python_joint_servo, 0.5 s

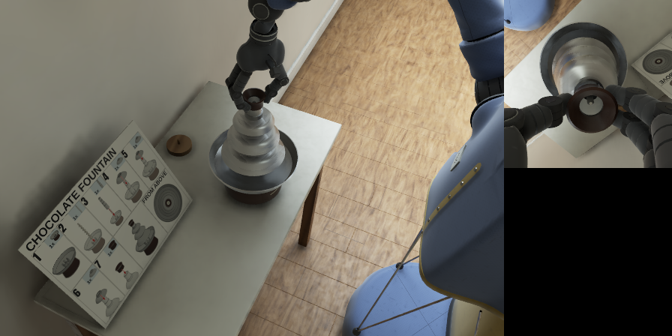R joints 142 21 -116 110 -67 40 139, 656 -12 339, 6 2 -100, 78 63 6, 35, tips 0 -27 174, 15 29 177, -15 31 177. Torso joints 458. Base. Camera 383 846 1169, 20 -60 -77, -95 -32 1
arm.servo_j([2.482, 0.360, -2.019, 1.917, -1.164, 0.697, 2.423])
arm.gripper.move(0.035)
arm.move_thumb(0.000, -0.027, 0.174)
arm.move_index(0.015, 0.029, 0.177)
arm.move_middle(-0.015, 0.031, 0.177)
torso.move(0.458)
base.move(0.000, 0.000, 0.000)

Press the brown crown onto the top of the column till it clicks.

arm.servo_j([2.490, 0.355, -2.029, 1.911, -1.161, 0.711, 2.416])
arm.gripper.move(0.020)
arm.move_thumb(0.000, 0.010, 0.156)
arm.move_index(0.015, -0.003, 0.165)
arm.move_middle(-0.015, -0.002, 0.165)
torso.move(0.457)
